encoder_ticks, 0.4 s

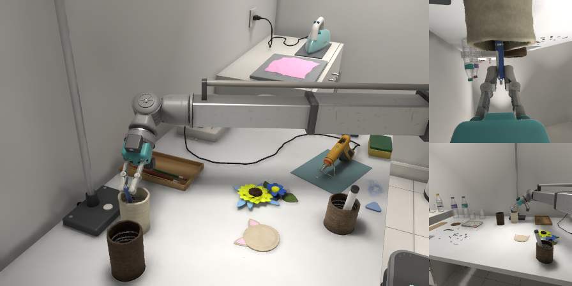R joints -24 248 248 56 -83 95, 903 548 128, -21 81 -55, -97 -26 0, 9. Torso joints 475. Camera 476 1090 612, 34 -80 -49, -91 -40 2
1780,248,248,2691,1108,3125,9,475

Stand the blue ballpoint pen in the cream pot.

1779,248,248,2685,1108,3127,26,475
